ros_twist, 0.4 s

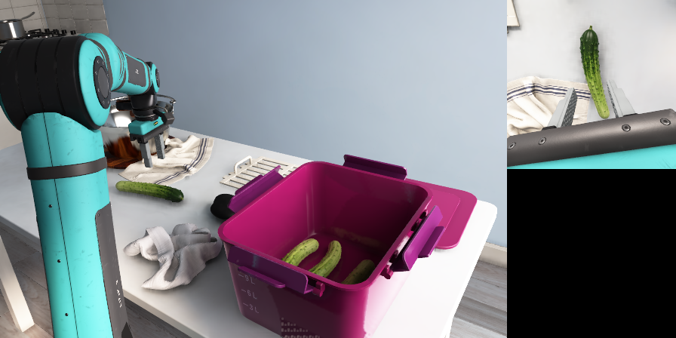R 761 -50 122, 0 0 -100, -84 54 0, 48. Camera -358 -194 606, 89 -10 -44, -14 -99 -6

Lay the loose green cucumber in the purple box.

twist: {linear: {x: 0.028, y: 0.044, z: -0.156}, angular: {x: 0.00, y: 0.01, z: 0.02}}
gripper: {position: 0.048}
